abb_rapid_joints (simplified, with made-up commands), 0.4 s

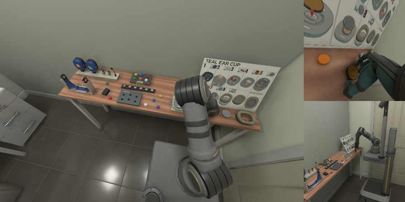R joints -34 49 -48 124 85 1 -21, 440 -151 768, 0 0 -100, 50 -87 0, 34, tips 13 8 93, 13 71 94, 5 37 62. Torso joints 516. Base. Camera 9 172 1476, 54 11 -83, 19 -98 0
MoveAbsJ [-33.7,48.9,-47.7,123.6,85.1,1.4,-21.1], v10, fine, tool0;
g_MoveTo 33.5;
Set_thumb [13.1,8.0,92.7];
Set_index [13.1,71.5,93.9];
Set_middle [5.2,36.9,62.1];
Set_torso [515.8];
Set_base [0.0,0.0,0.0];

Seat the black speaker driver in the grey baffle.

g_MoveTo 21.0;
Set_thumb [14.1,17.1,91.0];
Set_index [14.1,62.8,91.7];
Set_middle [5.2,37.0,61.9];
Set_base [0.0,-0.1,0.0];
